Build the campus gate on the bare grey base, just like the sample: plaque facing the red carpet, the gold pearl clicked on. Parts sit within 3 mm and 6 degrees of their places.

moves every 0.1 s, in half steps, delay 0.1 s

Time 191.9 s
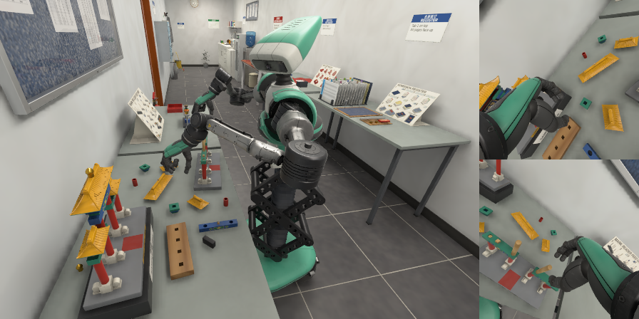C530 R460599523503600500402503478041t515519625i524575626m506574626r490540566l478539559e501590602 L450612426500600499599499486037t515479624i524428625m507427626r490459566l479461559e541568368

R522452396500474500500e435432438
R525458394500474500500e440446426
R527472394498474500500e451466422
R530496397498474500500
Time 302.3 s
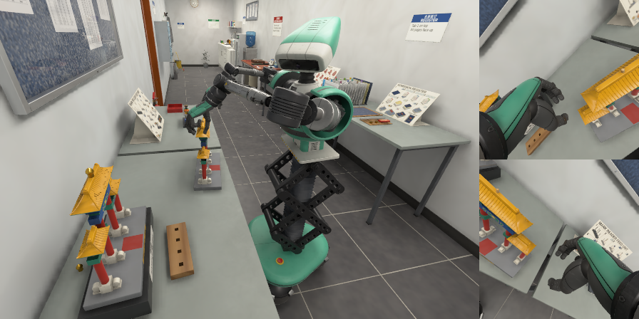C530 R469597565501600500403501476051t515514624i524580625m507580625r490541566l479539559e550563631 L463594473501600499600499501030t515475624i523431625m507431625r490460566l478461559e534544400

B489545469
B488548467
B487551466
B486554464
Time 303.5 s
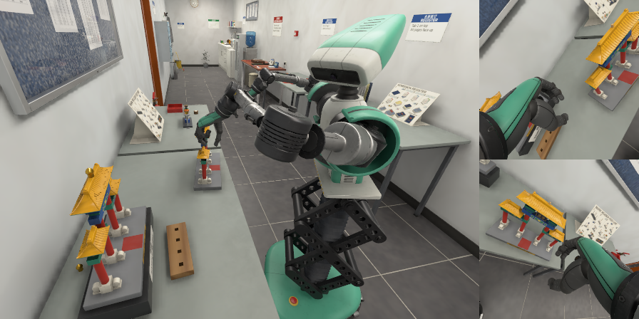C530 R511597532501600500400501507051t515514624i524580625m507580625r490541566l479539559e608563571 L477594447500600499596499471030t515475624i523431625m507431625r490460566l478461559e523545356

B485559460
B485557461
B486555463
B486554465
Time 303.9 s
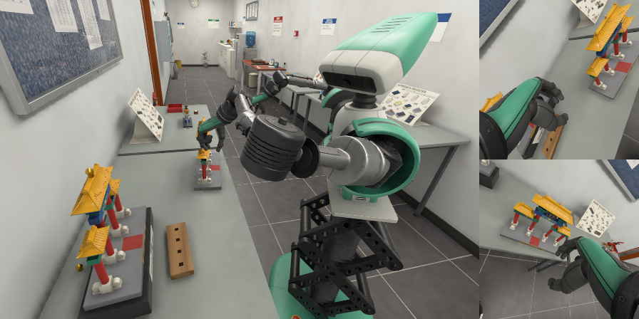C530 R523597517501600500402501518051t515514624i524580625m507580625r490541566l479539559e625563545 L481594436500600500592499460030t515475624i523431625m507431625r490460566l478461559e516545341

B487551466
B488547468
B489543470
B489540473
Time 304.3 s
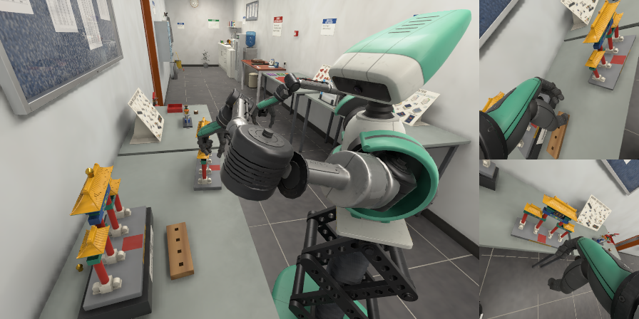C530 R532597504501600500404501527051t515514624i524580625m507580625r490541566l479539559e637563521 L482594428500600500588500452030t515475624i523431625m507431625r490460566l478461559e508545328

B490536476
B491532479
B493527482
B494523485
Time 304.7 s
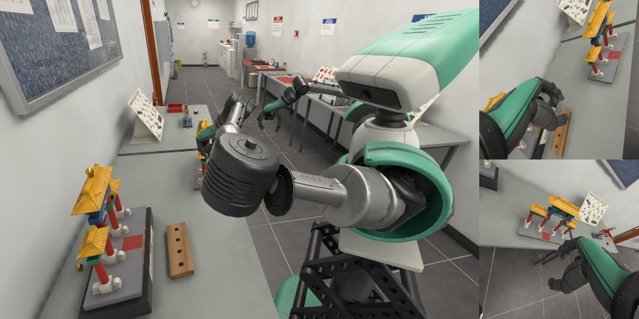C530 R539597492501600500406501534051t515514624i524580625m507580625r490541566l479539559e644563503 L483594420500600499584500446030t515475624i523431625m507431625r490460566l478461559e502545320

B495517488
B496513491
B498507495
hold
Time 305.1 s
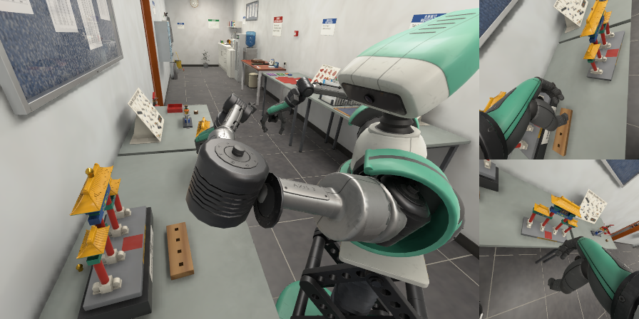C530 R541597487501600500407501538051t515514624i524580625m507580625r490541566l479539559e647563493 L483594416500600500582499442030t515475624i523431625m507431625r490460566l478461559e498545316

hold
hold
R500506500 L500506500e496516504
R500516498e500512500 L500516498e488548503
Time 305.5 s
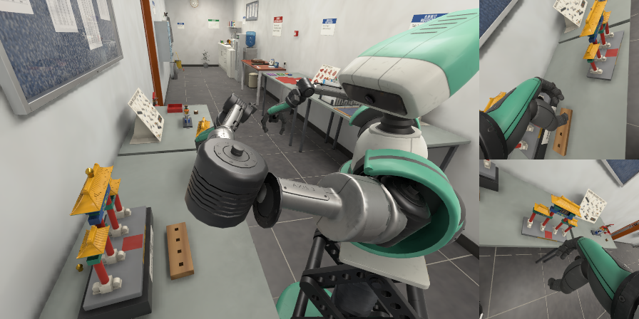C530 R542597487501600500408501538051t515514624i524580625m507580625r490541566l479539559e647563493 L483595416500600499582499442030t515475624i523431625m507431625r490460566l478461559e498545315

R498530498e498524500 L498534498e479580504
R498544502e500530500 L496546500498500498500e477594505
R498556504498500498500e502530498 L498558502e479598508
R500548502e502526498 L500550502e483582506
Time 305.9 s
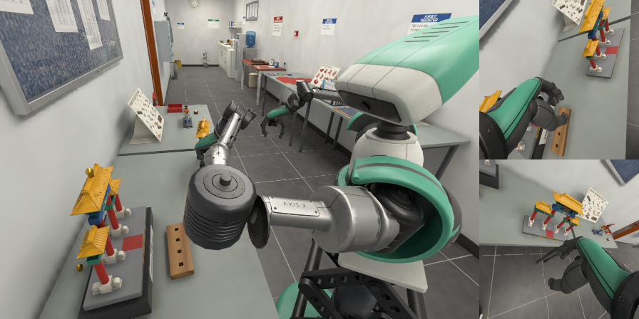C530 R541603486501600500408501538051t515514624i524580625m507580625r490541566l479539559e647567493 L483601416501600499582499442030t515475624i523431625m507431625r490460566l478461559e494558316

R500538498e500524498 L500538500e485566504
R500538498e502528498 L500538498e485568506
R500542498e500530498 L500542500e483572508
R500544502e502528496 L500546502e483576508
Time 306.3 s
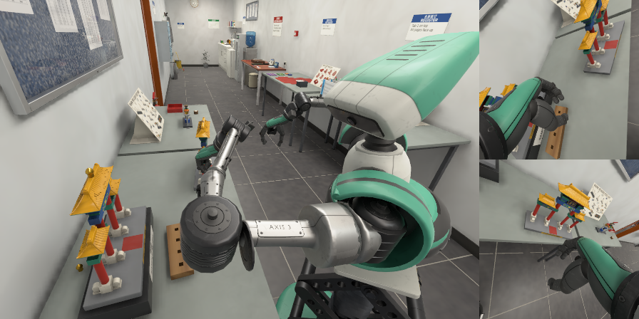C530 R541613486502600499408502538051t515514624i524580625m507580625r490541566l479539559e647573492 L483610416501600499582499442030t515475624i523431625m507431625r490460566l478461559e491574317

R500542500e503526494 L500542502e485572510
R500540500e503524494 L500542500e485572510
R500536500e501524494 L502538498e485568510
R500540500e501522492 L502540498e484572512
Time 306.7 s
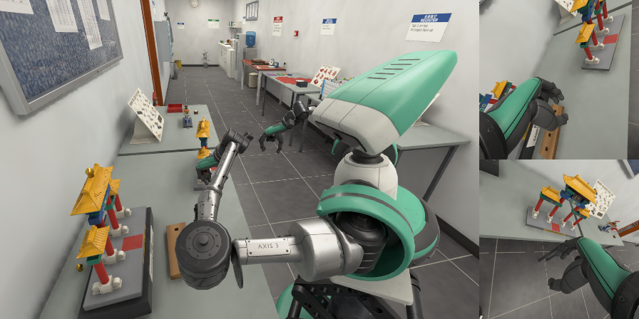C530 R541621487502600499408502538051t515514624i524580625m507580625r490541566l479539559e648578491 L483619417501600499582499442030t515475624i523431625m507431625r490460566l478461559e488589319

R500538500e503522490 L500538500e484570512
R502540500e503522488 L500540500e484574514
R502536498e504522486 L500536500e484574516
R502534498e504522484 L502534498e484576520
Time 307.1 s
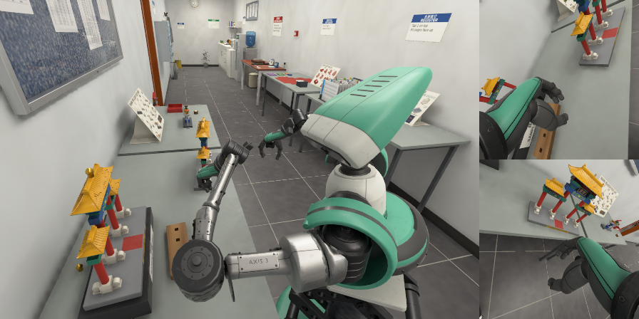C530 R541629487501600499408502538051t515514624i524580625m507580625r490541566l479539559e648583490 L483627416501600499582499442030t515475624i523431625m507431625r490460566l478461559e485604321

R502524498e504524482 L502524498e481574524
R502512498502500502500e506516485 L504512498500500502500e487558525
R502500500e505504491 L504498500e496530518
R502494500 Le501506506
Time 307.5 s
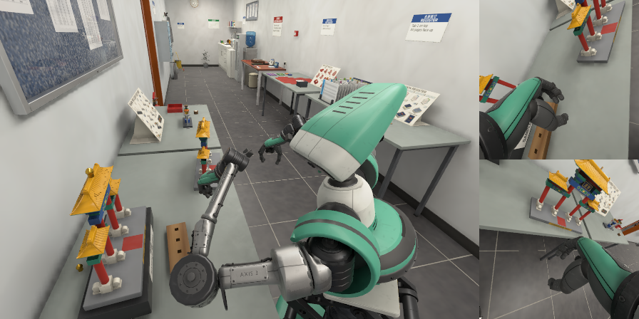C530 R541635486501600500408501538051t515514624i524580625m507580625r490541566l479539559e649587486 L483633416501600499582499442030t515475624i523431625m507431625r490460566l478461559e481618326

hold
hold
hold
L517484490502498498500e498478486
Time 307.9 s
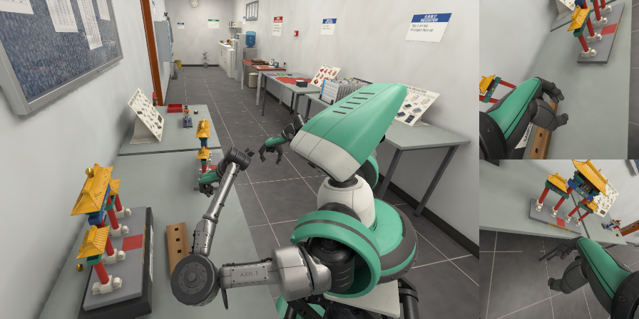C530 R542634486500600500408500538051t515514624i524580625m507580625r490541566l479539559e649587486 L483632416500600499582500442030t515475624i523431625m507431625r490460566l478461559e482619327

L537462476506496497500e499450474
L551444458509492495500e503430456
L549442443509490493500e509436445
L531450427509490491500e517464425
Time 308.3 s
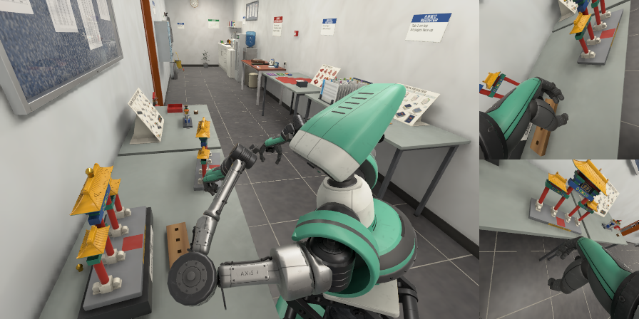C530 R542634487500600500408500538051t515514624i524580625m507580625r490541566l479539559e649587486 L489626412502600503583500445030t515475624i523431625m507431625r490460566l478461559e482611322

L506462414509492491500
L481476403511492493500
L464490397511492493500
L452498394511490493500
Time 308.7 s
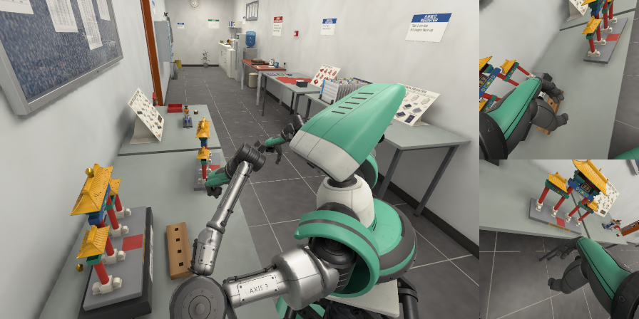C530 R541634487500600500408500538051t515514624i524580625m507580625r490541566l479539559e649587486 L491617396506599511587500450030t515475624i523431625m507431625r490460566l478461559e487607304

L446500393511490493500
L446500391511490493500
L446500391511490493500
L446500391511490493500
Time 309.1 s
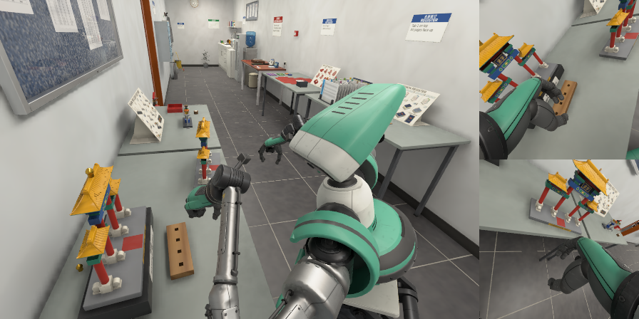C530 R541634486500600500408500538051t515514624i524580625m507580625r490541566l479539559e649587486 L481617374510598519590499456030t515475624i523431625m507431625r490460566l478461559e508607277

L446500393511488493500
L446500393513488495500
L446502393513490495500e585488476
L446502393513490495500e562498485
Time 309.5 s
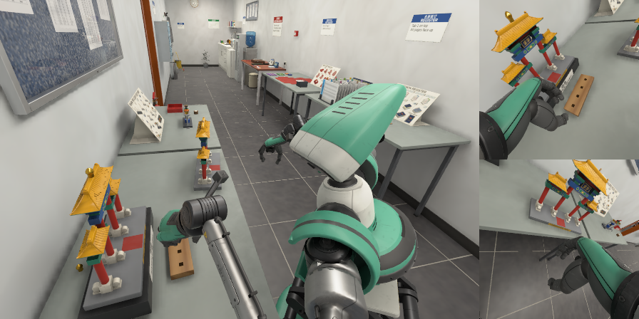C530 R542634487500600500408500538051t515514624i524580625m507580625r490541566l479539559e649587486 L470617353513595528593498463030t515475624i523431625m507431625r490460566l478461559e533600264

L448502393513490495500
L448502393510488497500
L448500393510488497500
L448500393513490495500
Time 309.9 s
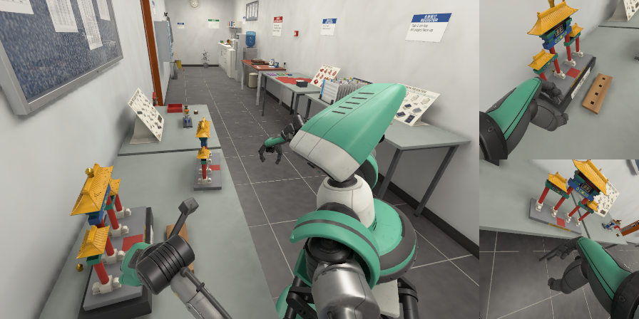C530 R542634486500600500408500538051t515514624i524580625m507580625r490541566l479539559e649587486 L459618332514592537595498470030t515475624i523431625m507431625r490460566l478461559e543599262

L448502395513490495500
L446504397512490497500
L443508405510490497500
L437516422510490497500
